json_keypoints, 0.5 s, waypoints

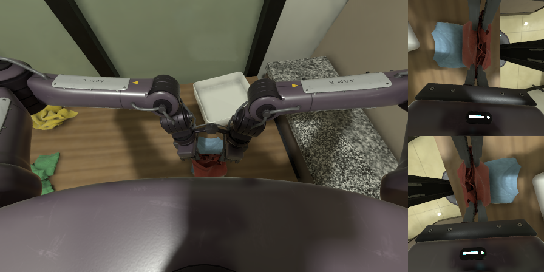R 307 -68 156, -13 23 -96, 99 -4 -14, 7. L 312 27 156, -15 -22 -96, -99 5 14, 5. Base. Head 0 64. Camera 117 0 723, 43 0 -90, 0 -100 0
{"right": {"points": [322.5, -95.4, 271.3, 293.9, -67.0, 157.5, 320.5, -68.2, 153.7]}, "left": {"points": [329.6, 53.6, 271.6, 299.2, 28.0, 157.6, 324.3, 26.7, 154.1]}, "base": [0.0, 0.0, 0.000], "head": [0.002, 1.118]}

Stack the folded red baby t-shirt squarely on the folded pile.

{"right": {"points": [414.4, -97.6, 216.5, 366.2, -68.1, 109.7, 392.0, -69.4, 101.2]}, "left": {"points": [421.8, 51.2, 216.5, 370.9, 26.4, 109.8, 396.5, 25.2, 101.3]}, "base": [0.0, 0.1, 0.000]}
